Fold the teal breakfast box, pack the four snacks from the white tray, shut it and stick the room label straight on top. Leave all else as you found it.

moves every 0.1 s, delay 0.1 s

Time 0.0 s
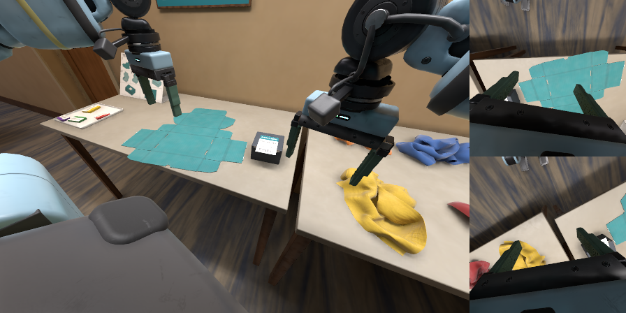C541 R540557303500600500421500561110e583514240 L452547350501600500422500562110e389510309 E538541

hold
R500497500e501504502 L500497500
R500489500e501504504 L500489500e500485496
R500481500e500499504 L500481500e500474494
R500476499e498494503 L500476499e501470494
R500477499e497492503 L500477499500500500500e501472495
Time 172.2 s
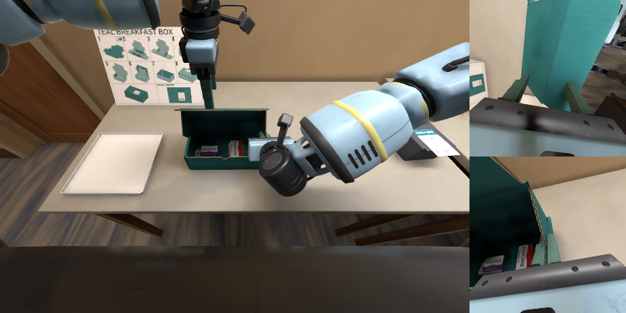C555 R521594333497546589600498504002e582519294 L485562335500600499500499400072e421514293 E500555

L499521496
L499521497
L499520501
L499520506
L500519511
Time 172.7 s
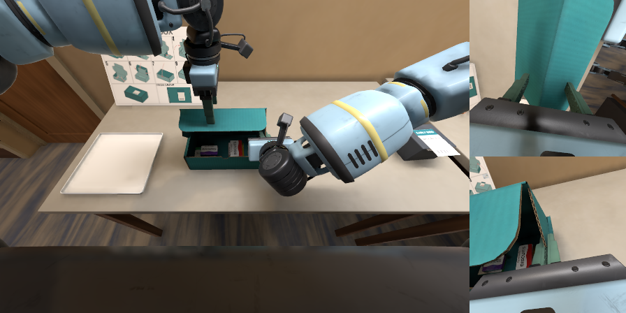C555 R521594333497546589600498505002e581518294 L485572333500600499500499400072e419518294 E500555

L500517513501500500497
L499512509502500500500
R500499500 L499508503504500500497
L499505500
L499503500502499500497
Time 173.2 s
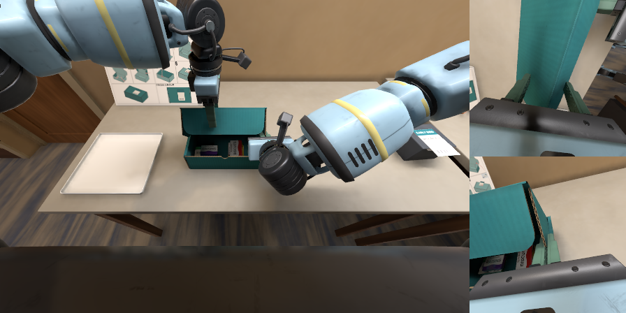C555 R521594333497547588600498504002e582518294 L485578337500600501499501400066e420521295 E500555

hold
L500501501501500500497
hold
L499501501501499500497
hold
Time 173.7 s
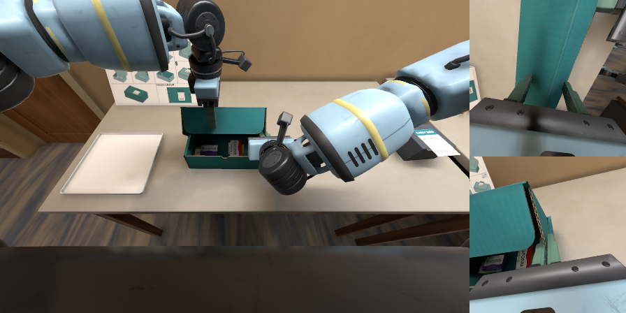C555 R521594334497547588600498504002e582518294 L485579337500600502499502400061e419521295 E500555

L499501502501500500497
R500499500500500500511
L500501501500499500497
R500500500
L499501500500500500497
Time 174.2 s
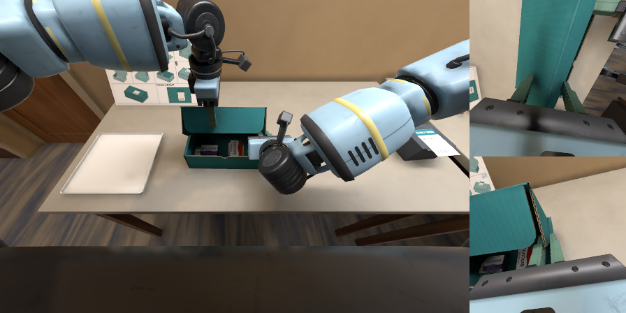C555 R521593334498547588600498504013e582518294 L485579337500600502500502400055e420521295 E500555

R500502493497500500500
R499502475490500500500e505492497
R507501467485498500500e517486491 L500501500500499500497
R526498478485492500500e547482478
R542494495488488499515e568485465 L500502499501500500500
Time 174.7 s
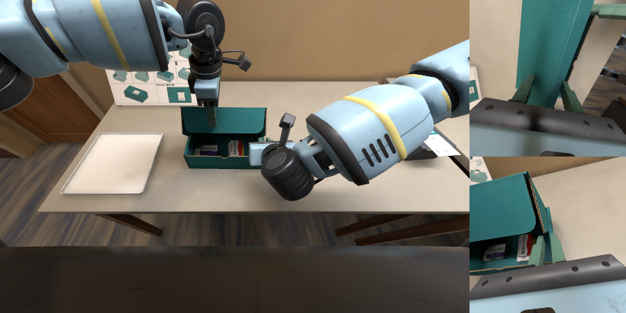C555 R524594324495560580600498507013e591513289 L485579337500600503500503400052e420521295 E500555

R549491507494487494500e571498460 L499507496504501500500
R550490511499488489500e566511459 L498513493508502500500
R552492507500489488500e561521455 L498518491513501500500
R554495501501489487500e558527449 L498520490516500500503
R554496497501489487500e552531444 L499520490518500500500e488497496
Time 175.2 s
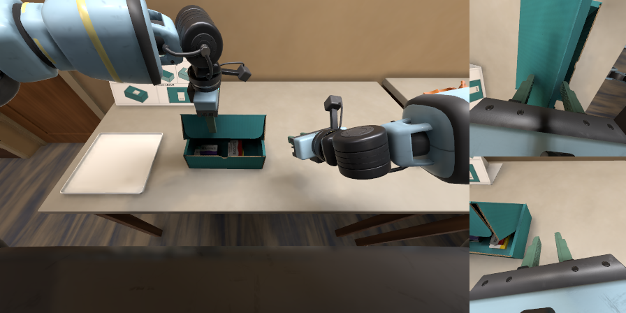C555 R548589327489567573595486527028e621516271 L485583334500599516498516401052e415521293 E500555

R553498494501489487500e545535440 L499520492517500499500e492497497
R553498493501489487500e536537438 L499518493515500499497
R553499492501489487500e529538437 L499517494514500500500
R554498492501489487500e520535438 L499516495513500500490
R555497493501489487500 L500512497508500500505
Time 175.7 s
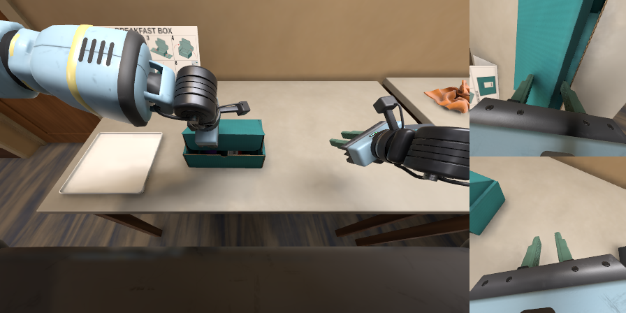C555 R577587324489568573582464545028e643535238 L485592330501589545498545411054e411520292 E500555

R554498493501488487500 L500507496497500500500
R553498493501488487500 L500500496487500500517
R553498493501489487500e499514461 L500498498483500500500
R553497493501489487500e497510468 L500498496483500500508
R554498492501489487500 L500498495485500500500
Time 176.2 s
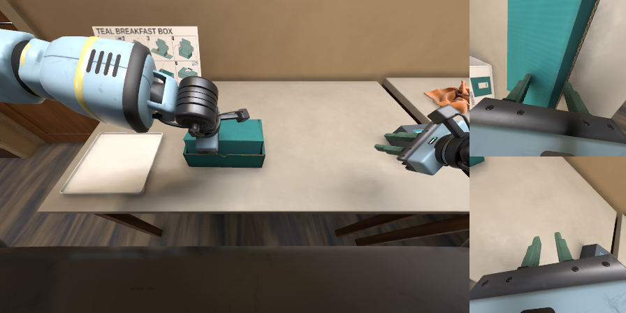C555 R609586320491569572558445560028e646549207 L484595328501594535498535406070e411522293 E500555

R554498492501489487500 L500498496488500500500
R553498492501488487500e496507484 L500499497489500500500
R553497493501488486500e497506487 L500500497490500500504
R553498493501489486500e498503492 L500500497490500500500
R553498492501489487500e499502496 L500500497489500501500
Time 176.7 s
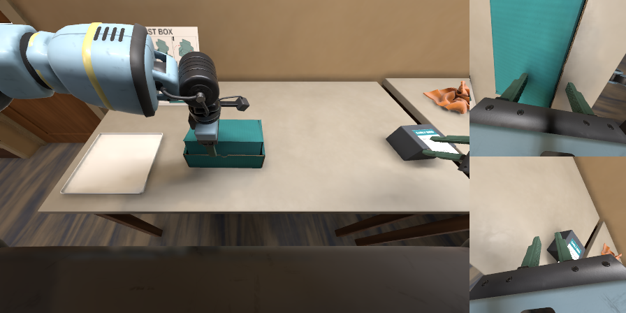C555 R636584316492569572532434568028e644552199 L484594326501599516498516401076e412523293 E500555

R553497493501489487500e499504498 L500500497489500501500
R553498493501489487500 L500503497491500500500
R553498493501489487500 L500508497495500500500
R544499493501490489500 L500514497
R524499497 L500515497
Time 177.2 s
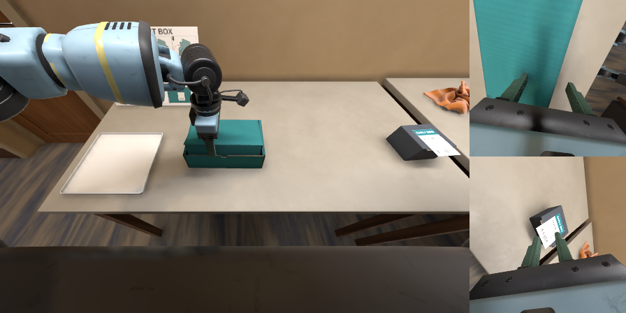C555 R665583312493569572502428570028e644552199 L484594325500600500498500400076e414526294 E500555

R506499500500499497500 L500515498
L500513499
R499500500500500500500 L500510500
L500510500
hold
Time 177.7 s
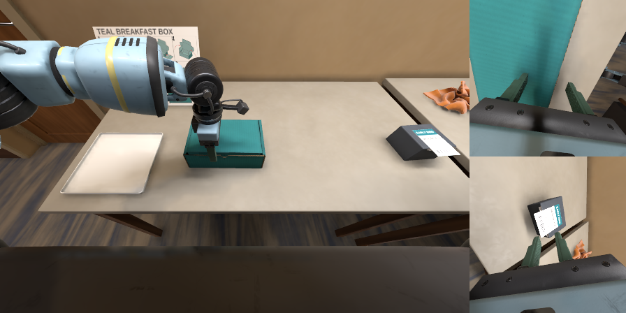C555 R671583311494569572494428569028e645552201 L485599324500600502498502400075e414528295 E500555

hold
hold
hold
R501501502
R501501503
hold
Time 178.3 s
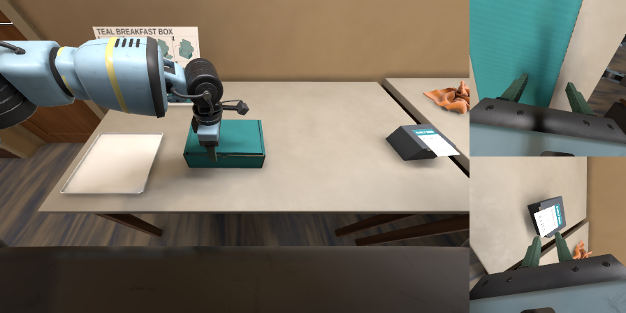C555 R671583312494569572494428569028e645552201 L485599324500600502498502400075e414528295 E500555

hold
hold
L500502500
L500496500e501496500
Re500503501 L500495500e501494500
hold
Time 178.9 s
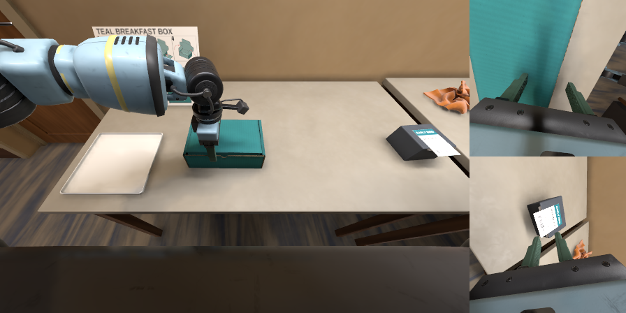C555 R671583312494569572494428569028e645552201 L485598324500600501498501400076e414528295 E500555

L500503499
L500505500
L500506500
L500505500
hold
